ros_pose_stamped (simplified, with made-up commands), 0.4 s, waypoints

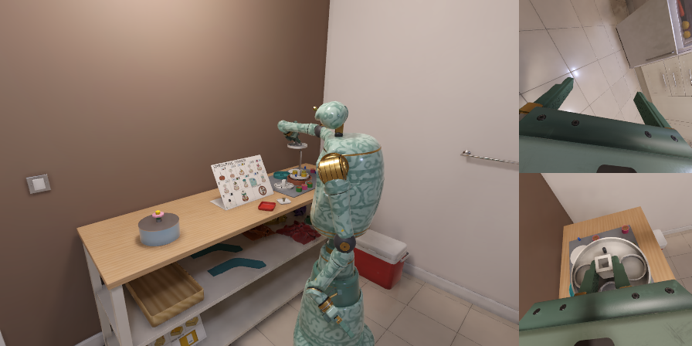R 372 -741 1201, -39 -67 -64, -86 50 0, 24. L -77 325 589, -75 26 -60, -18 80 57, 110. Base. Camera -9 1355 1621, 30 -91 -30, -95 -31 0
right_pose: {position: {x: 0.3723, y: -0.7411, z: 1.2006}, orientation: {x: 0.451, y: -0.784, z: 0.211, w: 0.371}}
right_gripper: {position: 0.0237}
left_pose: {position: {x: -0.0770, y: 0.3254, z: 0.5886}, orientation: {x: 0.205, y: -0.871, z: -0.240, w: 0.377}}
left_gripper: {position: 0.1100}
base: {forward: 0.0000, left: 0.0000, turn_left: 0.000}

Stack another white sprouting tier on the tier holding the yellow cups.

right_pose: {position: {x: 0.3502, y: -0.7636, z: 1.1681}, orientation: {x: 0.453, y: -0.783, z: 0.210, w: 0.371}}
right_gripper: {position: 0.0000}
left_pose: {position: {x: -0.0770, y: 0.3255, z: 0.5886}, orientation: {x: 0.205, y: -0.871, z: -0.239, w: 0.377}}
base: {forward: 0.0000, left: 0.0007, turn_left: 0.001}
